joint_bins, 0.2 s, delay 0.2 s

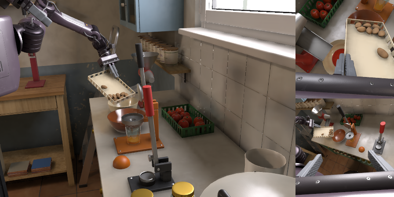R joints 116 40 -65 109 -64 39 -55, 372 47 600, 0 76 -65, 92 -26 -30, 110. L joints 61 135 -104 80 -29 52 -139, 100 724 232, 54 -7 -84, -28 -96 -9, 2. Torso joints 863. Camera 1068 -497 628, -50 80 -33, 85 52 -3

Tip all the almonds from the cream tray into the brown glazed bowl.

128 128 128 128 128 128 128 255 107 125 147 135 122 116 128 1 128
